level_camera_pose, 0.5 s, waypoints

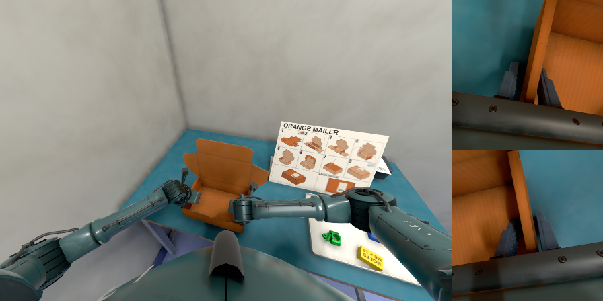R 81 606 306, 15 88 46, 96 -2 -27, 28. L -149 607 368, 9 88 46, 96 4 -27, 28. Base. Head 0 42. Camera 629, 0 67 74, 100 0 0
R520652327515588546596498473028 L463652342509588546596504473028 B500500500 E500500

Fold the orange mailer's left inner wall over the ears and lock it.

R521652327515587546596497473028 L463652342510587548596504473028 E501500
